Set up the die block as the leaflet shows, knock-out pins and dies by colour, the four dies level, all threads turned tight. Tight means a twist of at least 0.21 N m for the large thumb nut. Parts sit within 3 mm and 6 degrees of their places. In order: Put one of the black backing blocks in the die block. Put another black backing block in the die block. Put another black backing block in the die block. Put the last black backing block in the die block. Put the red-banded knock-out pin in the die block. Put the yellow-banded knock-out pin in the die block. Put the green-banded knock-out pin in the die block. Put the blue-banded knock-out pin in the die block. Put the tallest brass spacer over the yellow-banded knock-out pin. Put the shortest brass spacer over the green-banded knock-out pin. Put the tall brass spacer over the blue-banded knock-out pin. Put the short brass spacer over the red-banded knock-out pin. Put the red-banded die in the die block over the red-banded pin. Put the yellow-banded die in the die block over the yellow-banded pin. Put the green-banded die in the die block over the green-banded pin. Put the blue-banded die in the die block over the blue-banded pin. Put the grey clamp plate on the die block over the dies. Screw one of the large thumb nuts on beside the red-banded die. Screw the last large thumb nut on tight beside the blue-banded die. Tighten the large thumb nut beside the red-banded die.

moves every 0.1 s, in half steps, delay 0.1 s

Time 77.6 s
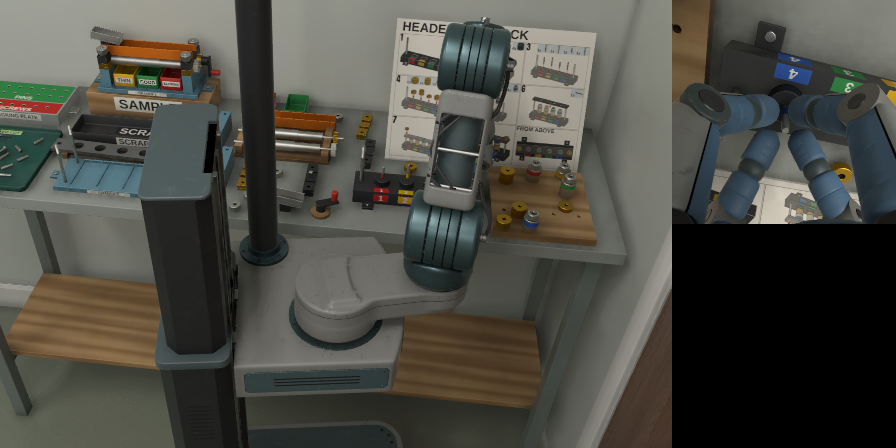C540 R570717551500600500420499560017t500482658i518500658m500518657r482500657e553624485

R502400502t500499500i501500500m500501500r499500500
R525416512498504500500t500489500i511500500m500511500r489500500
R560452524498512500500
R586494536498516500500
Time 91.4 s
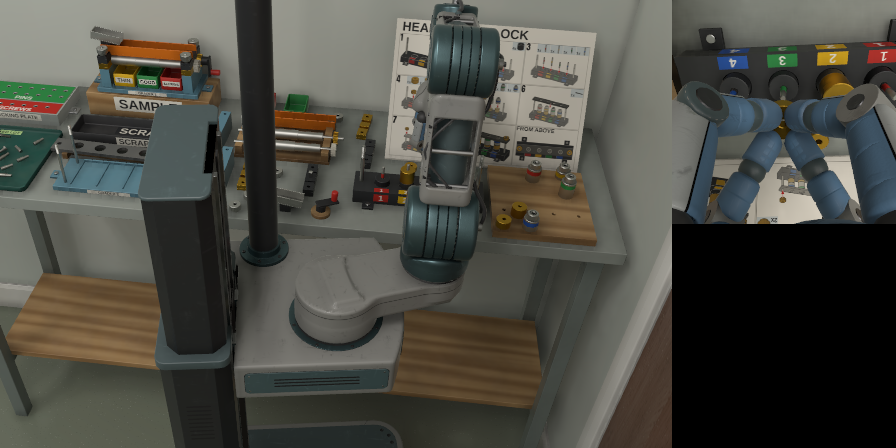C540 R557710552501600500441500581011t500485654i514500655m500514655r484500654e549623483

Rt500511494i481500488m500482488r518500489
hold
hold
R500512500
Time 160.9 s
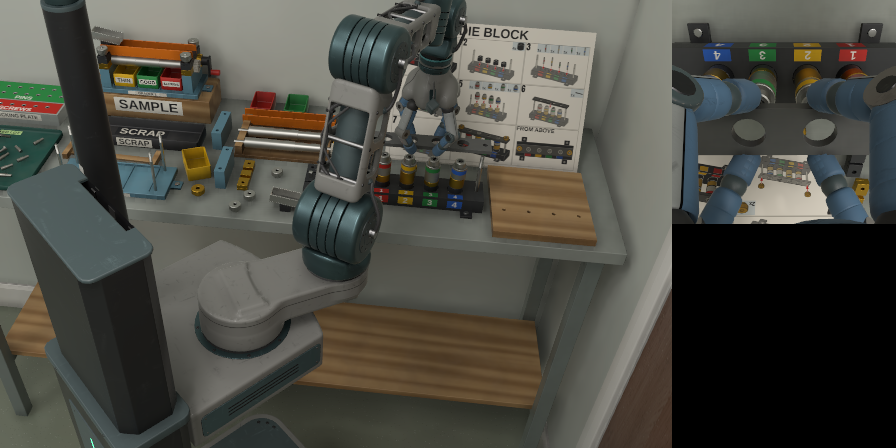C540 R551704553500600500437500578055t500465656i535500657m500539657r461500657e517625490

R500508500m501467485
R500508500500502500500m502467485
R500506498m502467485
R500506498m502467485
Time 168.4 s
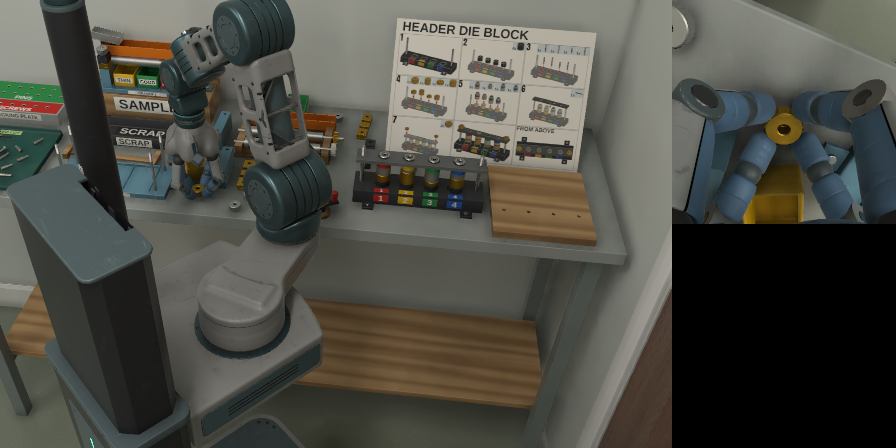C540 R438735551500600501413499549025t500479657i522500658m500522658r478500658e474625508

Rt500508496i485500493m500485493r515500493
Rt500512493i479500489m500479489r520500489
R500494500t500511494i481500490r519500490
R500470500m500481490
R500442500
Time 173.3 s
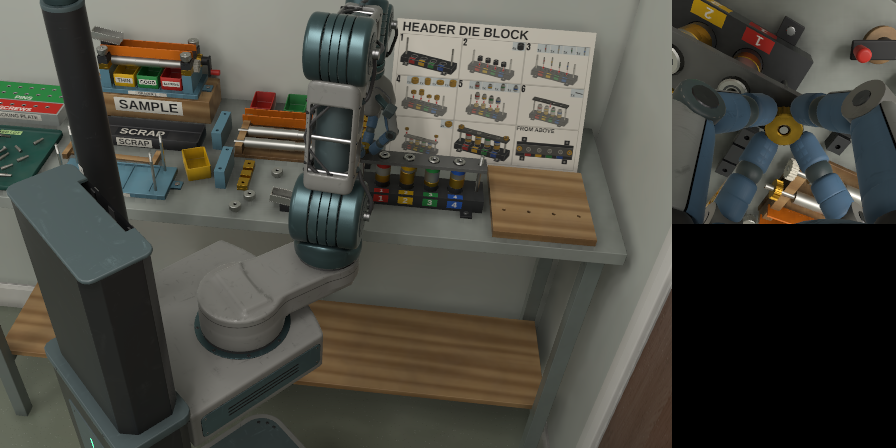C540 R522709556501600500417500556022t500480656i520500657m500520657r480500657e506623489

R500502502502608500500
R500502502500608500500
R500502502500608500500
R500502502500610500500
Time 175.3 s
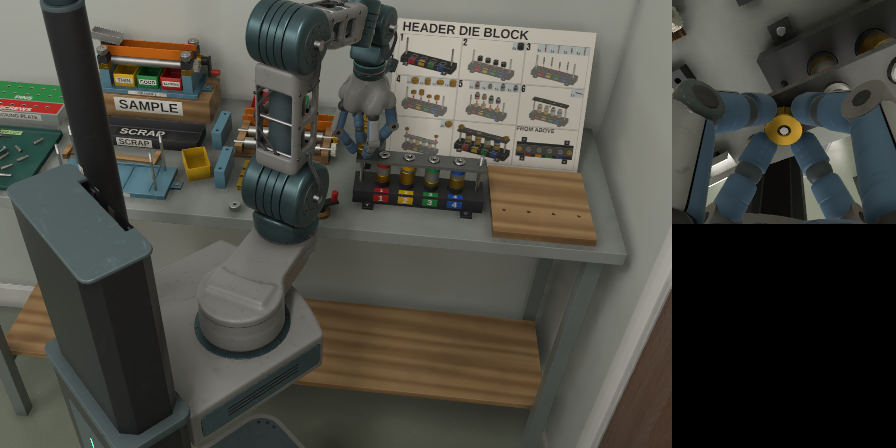C540 R522709557500600500511500401025t500479657i521500658m500522657r478500657e487622497

Ri502500499
R500500500t500498500
Ri502500500m500501500
R500500500500474500500t500498500i502500500m500501500r499500500
R500500500500430500500m500502500r498500500
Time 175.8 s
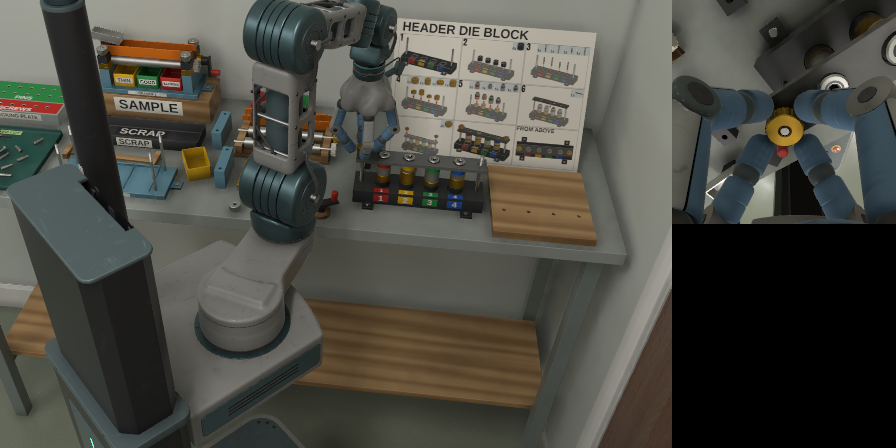C540 R521710557500600500509500400029t500476657i524500657m500524657r476500657e487622497

R500500500500400500500
R500500500500390500500i501500500
R500500500500388500500
R500498500500388500500
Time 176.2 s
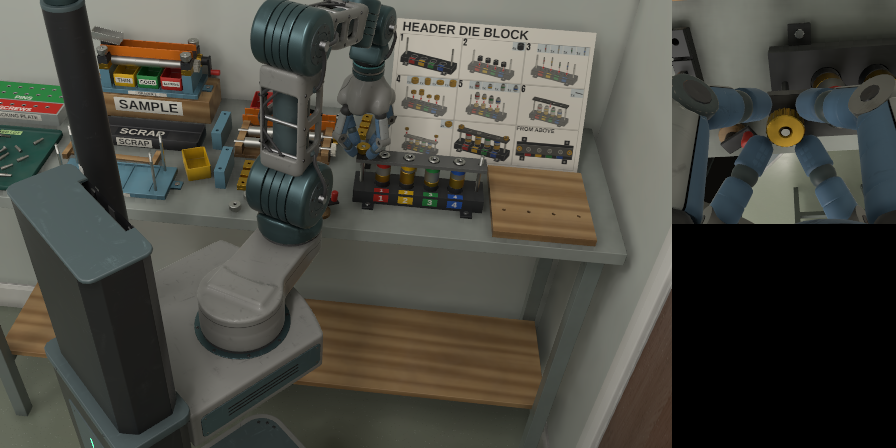C540 R521710557500600500573500432032t500475657i525500657m500526657r474500657e491622495

R500498500500388500500
R502500500500388500500
R502500500500388500500
R500500500498390500500
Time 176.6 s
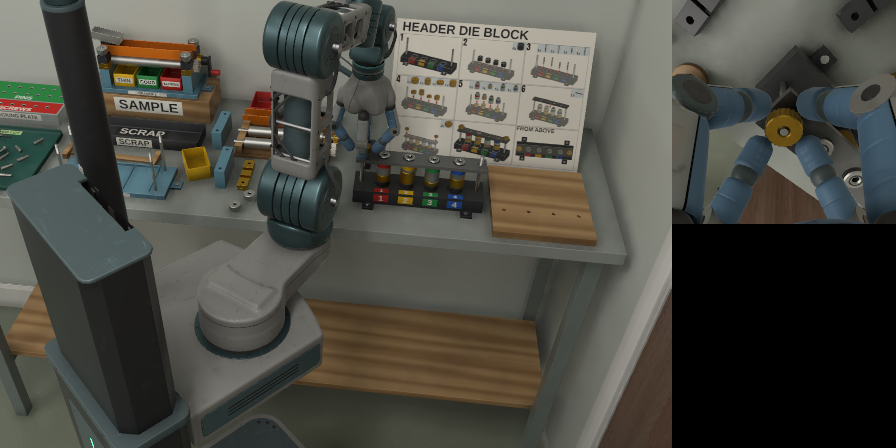C540 R522710557500600500600500509032t500475657i526500657m500526657r474500657e495622493

R500500498498390500500
R500500500500388502500
R500500500500388502500
R500500500500388500500
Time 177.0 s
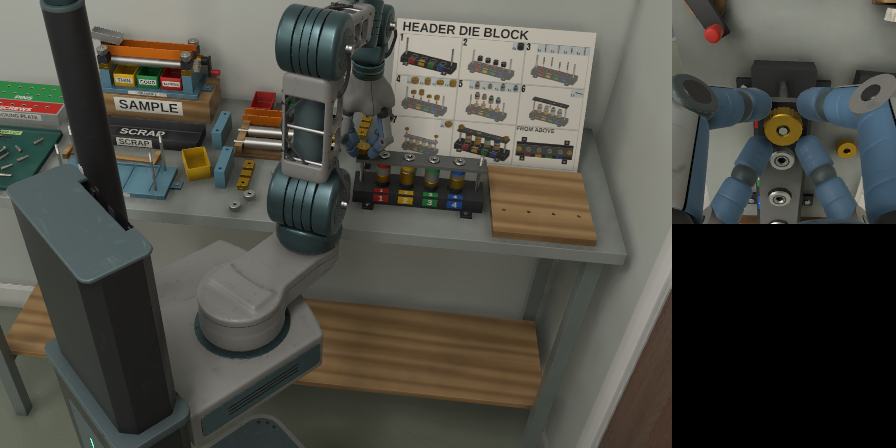C540 R522709556500600500560500580032t500475657i526500657m500526657r474500657e499622492

R500500500500388500500
R500498500500388500500
R500498500500388500500
R500500500500388500500
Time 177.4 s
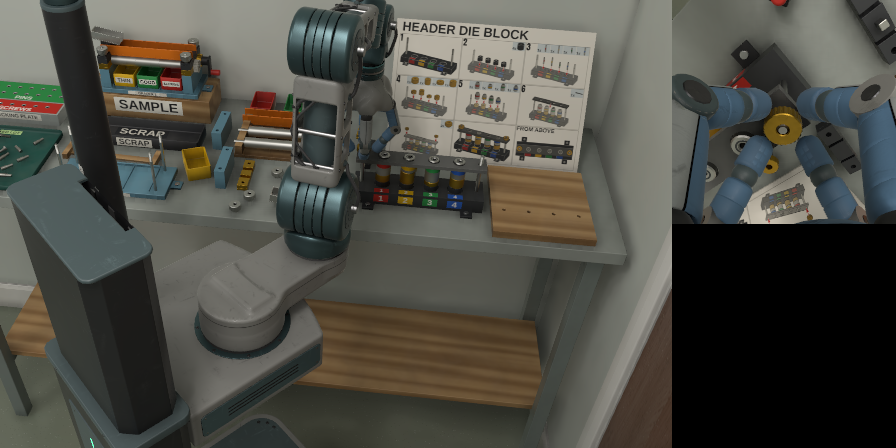C540 R521709557501600500480500598032t500475657i526500657m500526657r474500657e503622490

R500500500500388500500
R500500500498390500500
R500500500498390500500
R500500500500388500500
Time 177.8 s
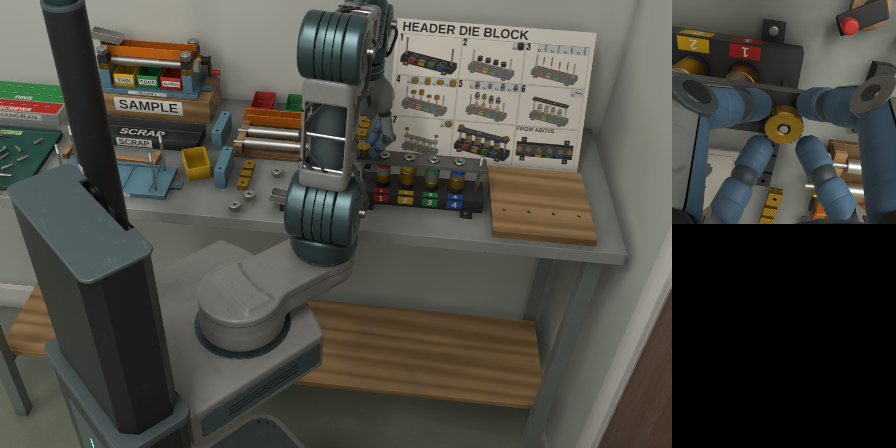C540 R521709557501600500414501551032t500475657i526500657m500526657r474500657e506623490

R500500498500388502500
R500498498500388502500
R500500500500388500500t500503500i496500500m500496500r504500500
R500500500500388500500
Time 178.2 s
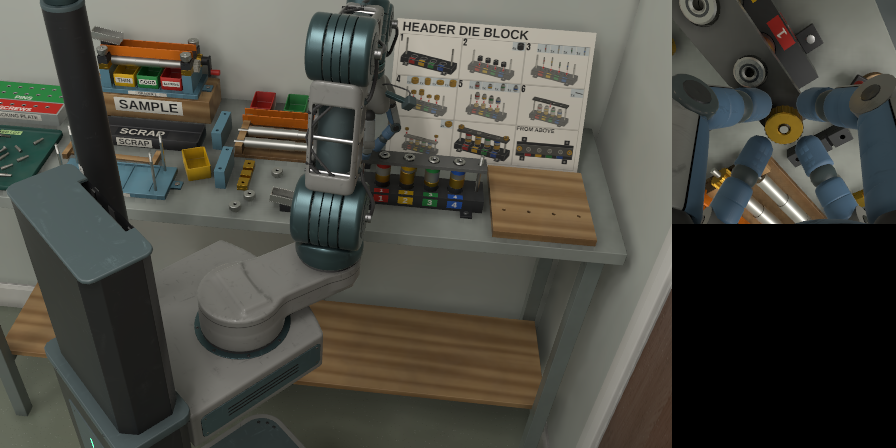C540 R521709556500600500405500470032t500475657i526500657m500526657r474500657e508623489

R500498500500414500500t500503500i496500500m500496500
R502500500500458500500t500503500i496500500m500496500r504500500
R500500500t500504501i501500500m500495500r504500501
Rt500499500i499500499m500499499r499500500
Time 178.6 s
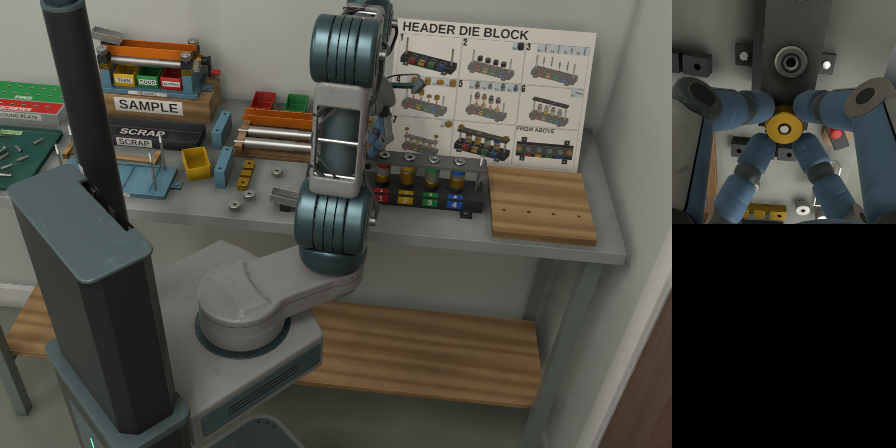C540 R522709556500600500431500428025t500478657i522500658m500522658r478500657e509623489

Rt500504498i491500496m500492496r506500497
R500502500500526500500t500508495i484500493m500486493r512500493
R500502500500570500500r513500494
R500500500500600500500r513500494
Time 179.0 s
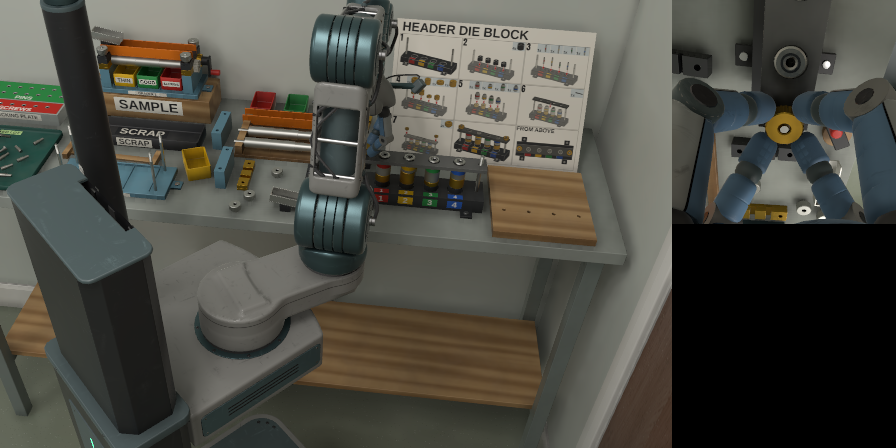C540 R522709556500600500421500439023t500479656i521500657m500521657r479500656e508623489

R500500500500612500500t500509496i485500493m500485493r514500493
R500500500500614498500t500510495i483500491m500483491r516500491
R500500500500612498500i482500491m500482491r517500491
R500500500500612500500
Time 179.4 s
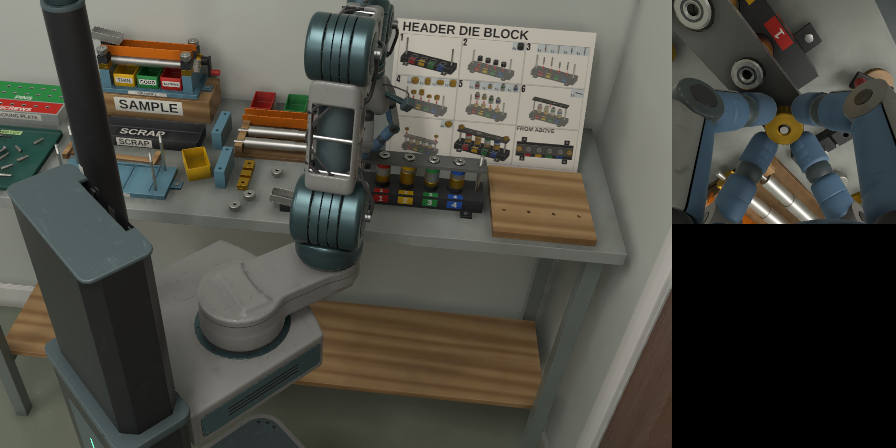C540 R522709556501600500401501517022t500479656i521500657m500520657r480500656e506623489

R500498500502612500500
R500498500500612500500
R500498500500612500500
R500500500500612500500
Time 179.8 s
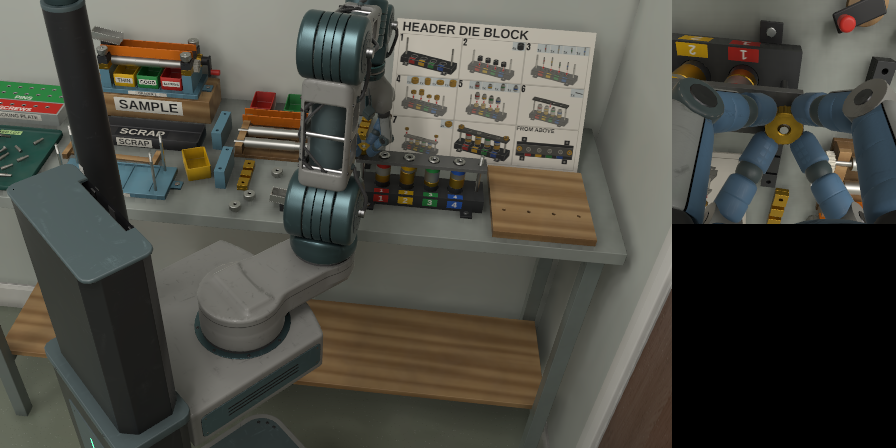C540 R522709556500600500446500584022t500479656i521500657m500520657r480500656e503622490

R500500500500612500500
R500498500500612500500e492500503
R500498500500612498500
R498500500500612498500
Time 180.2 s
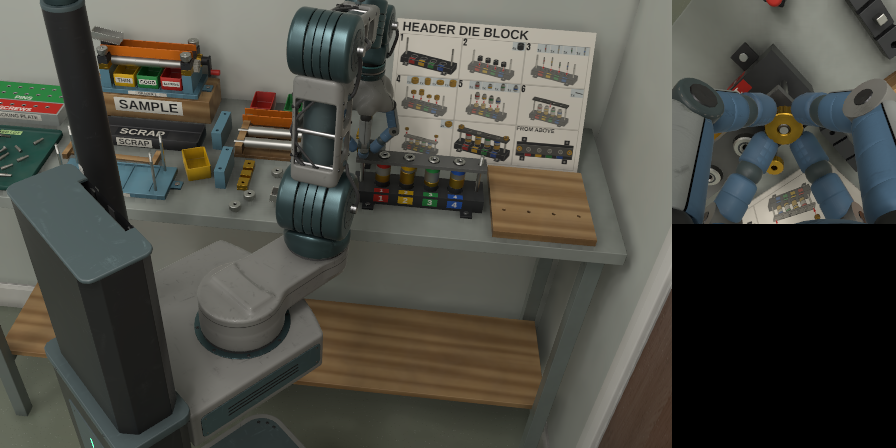C540 R522709556500600500527500596022t500479656i521500657m500520657r480500656e501622491

R498500502500614500500
R500498500500612500500
R500498500500612500500
R500500500500612500500
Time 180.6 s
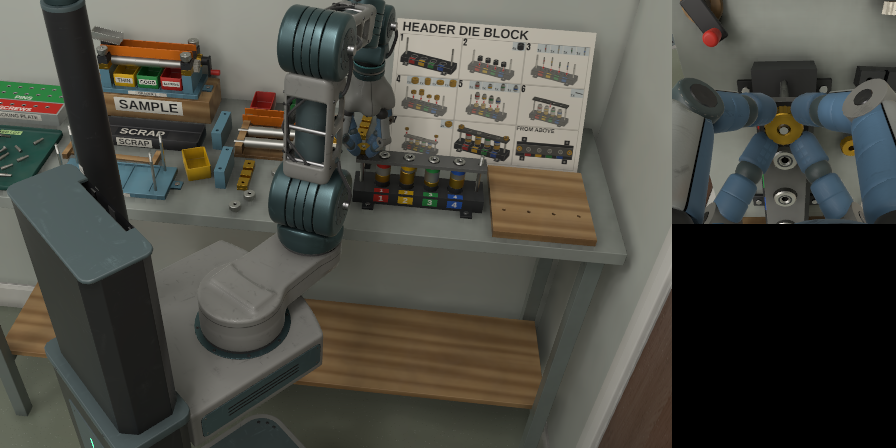C540 R522710556500600500590500544022t500479656i520500657m500520657r480500656e497622493

R500500500500612500500
R500498502500612500500
R500498502500612498500
R500500500500612498500
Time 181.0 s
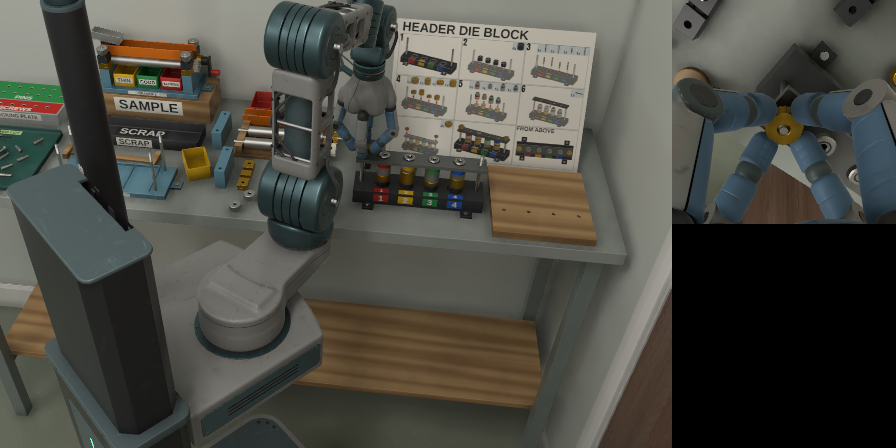C540 R522710556500600499593500462022t500479656i520500657m500520657r480500656e492622495

R500500502500612498500
R500498502500612500500t500505498i491500496m500491496r509500496
R500498502502612500500t500499500i499500500m500499500r499500500
R500500500502586498500t500498500i502500500m500502500r498500500
